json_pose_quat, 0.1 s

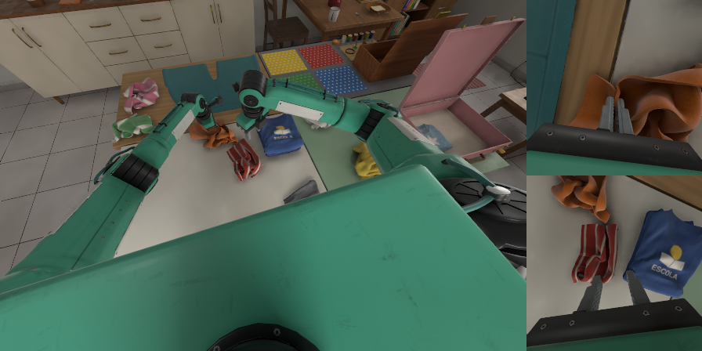R 568 -124 982, 17 0 -99, 48 -87 8, 41. L 798 11 830, 26 -26 -93, -97 -3 -26, 5. Base. Head -18 62. Camera 118 -21 1497, 44 -14 -88, -30 -95 0
{"right": {"position": [0.568, -0.124, 0.982], "rotation": [0.019, 0.964, 0.252, 0.084], "gripper": 0.041}, "left": {"position": [0.798, 0.011, 0.830], "rotation": [0.001, 0.695, -0.695, 0.186], "gripper": 0.005}, "base": [0.000, 0.000, 0.000], "head": [-0.310, 1.081]}

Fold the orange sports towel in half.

{"right": {"position": [0.567, -0.124, 0.982], "rotation": [0.020, 0.964, 0.252, 0.085]}, "left": {"position": [0.797, 0.012, 0.843], "rotation": [-0.004, 0.694, -0.695, 0.188], "gripper": 0.000}}
